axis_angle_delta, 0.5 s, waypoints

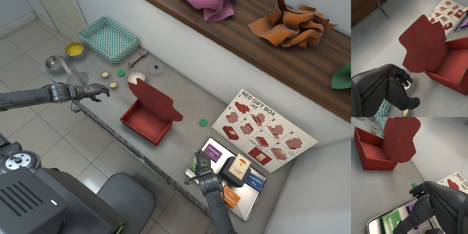R 459 -252 144, 2 3 -100, 88 48 3, 81, tips 13 -8 104, 18 86 105, 4 87 105, -10 87 102, -24 86 87. L 458 318 188, 24 -9 -97, -91 33 -26, 36, tips 13 -15 104, 18 -63 105, 3 -64 106, -10 -64 102, -23 -66 92. Base. Camera 257 -178 967, 38 16 -91, 55 -83 8

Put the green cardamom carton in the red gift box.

right position: 1.0 -3.1 -0.5; rotation: -0.04 0.05 -1.00 27.2; thumb: 0.0 0.0 0.0; index: 0.0 0.0 0.0; middle: 0.0 0.0 0.0
left position: 0.0 0.0 0.0; rotation: 0.13 -0.98 0.12 0.2; gripper: 3.6; thumb: 0.0 0.0 0.1; index: 0.0 0.0 0.0; middle: 0.0 0.0 0.0; ring: 0.0 0.0 0.0; little: 0.0 0.0 0.0
base: 0.0 0.0 0.0
